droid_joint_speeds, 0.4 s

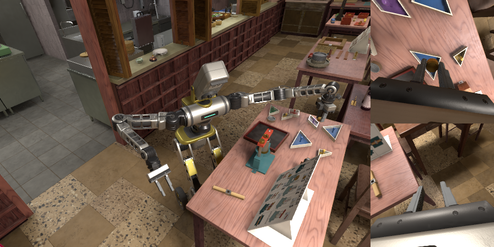R joints 71 112 -77 131 -102 33 18, 394 -401 114, 76 13 -64, 17 -99 0, 38. L joints 97 73 -66 52 -108 115 47, 389 625 181, 0 0 -100, 95 -33 0, 27. Torso joints 300. Base. Camera 1042 -551 1009, -74 31 -60, 42 90 -6

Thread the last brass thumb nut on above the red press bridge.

[0.00, 0.01, 0.00, 0.00, 0.02, 0.00, -0.02, 0.66, 0.00, -0.01, 0.00, -0.01, 0.00, 0.00, 0.00, 0.99, 0.000, 0.000, 0.000, -0.002]
